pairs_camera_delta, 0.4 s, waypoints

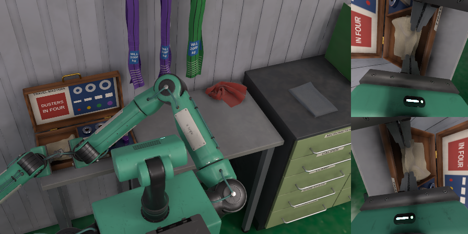R -417 148 1608, -50 12 86, -24 -97 0, 2. L -497 165 1587, 1 0 100, 23 97 0, 3. Base. Camera 1282, 3 -71 -70

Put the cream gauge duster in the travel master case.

R: position x=+2 y=+1 z=-4 rotation rx=+0.1 ry=+0.0 rz=+0.0 grip=-2 | L: position x=+1 y=+2 z=-4 rotation rx=+0.0 ry=-0.1 rz=+0.0 grip=-1 | base forward=+0 left=+0 turn_left=+0.0
